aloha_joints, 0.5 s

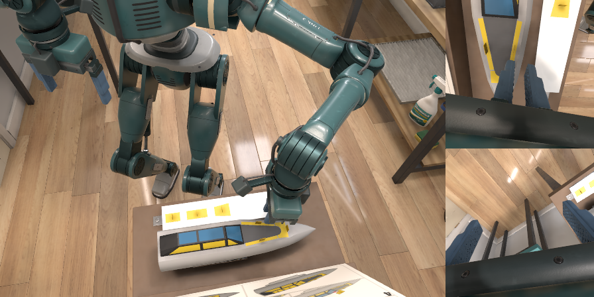R joints 106 14 -79 103 -72 100 -88, 352 11 282, 0 0 -100, 0 100 0, 110. L joints 32 73 -26 101 -97 94 -55, 417 420 109, 6 -12 -99, -96 -28 -2, 15. Torso joints 348. Base. Camera 716 417 743, -55 -17 -82, -29 96 -1
[0.561, 1.271, -0.452, 1.771, -1.698, 1.648, -0.952, 0.14, 1.845, 0.241, -1.382, 1.791, -1.251, 1.752, -1.536, 1.00, 0.348, 0.000, 0.000, 0.000]

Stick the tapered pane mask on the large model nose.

[0.646, 1.208, -0.485, 1.872, -1.714, 1.766, -1.183, 0.14, 1.845, 0.241, -1.382, 1.791, -1.251, 1.752, -1.536, 1.00, 0.348, 0.000, 0.000, 0.000]
